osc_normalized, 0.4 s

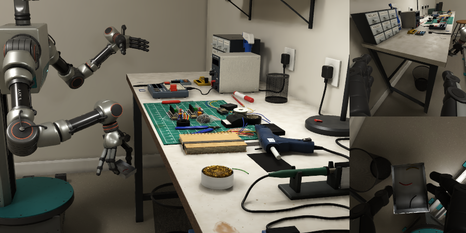R 433 -387 526, 24 -10 -97, -75 -65 -12, 59, tips 0 -36 145, 23 48 147, 0 41 147, -23 103 129. L 566 327 899, 49 -83 -27, -87 -46 -17, 126, tips 0 76 145, 23 -74 147, 0 -74 147, -23 -74 147. Base. Camera 336 -1964 1163, 18 95 -27, 98 -19 1

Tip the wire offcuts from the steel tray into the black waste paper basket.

[0.150, 0.349, -0.497, 0.247, 0.015, -0.486, 0.30, 0.000, 0.000, 0.000, 0.000, 0.000, 0.000, 0.000, 0.000, 0.000, 0.000, 0.000, 0.000, 0.000, 0.000, 0.000, 0.000, 0.000, 0.000, -1.00, 0.000, 0.000, 0.000, 0.000, 0.000, 0.000, 0.000, 0.000, 0.000, 0.000, 0.000, 0.000, 0.000, 0.000, 0.000]
